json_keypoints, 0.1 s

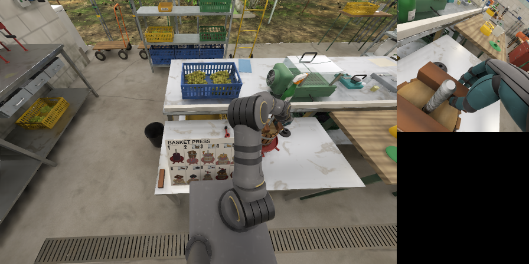R 465 -320 222, 22 0 -98, 0 -100 0, 22, tips 13 22 104, 17 57 105, 3 57 105. Base. Camera 13 156 807, 58 -2 -82, -4 -100 0
{"arm": {"points": [438.9, -319.4, 339.0, 465.4, -298.4, 221.9, 465.4, -340.8, 221.9], "thumb": [12.5, 21.7, 104.5], "index": [17.5, 56.7, 105.3], "middle": [3.2, 56.8, 105.5]}, "base": [0.0, 0.0, 0.000]}

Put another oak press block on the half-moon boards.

{"arm": {"points": [438.1, -318.3, 337.0, 464.2, -305.0, 219.8, 464.0, -332.5, 219.9], "thumb": [13.3, 42.8, 97.5], "index": [17.6, 43.8, 101.2], "middle": [3.3, 47.5, 102.3]}, "base": [0.0, -0.1, 0.000]}
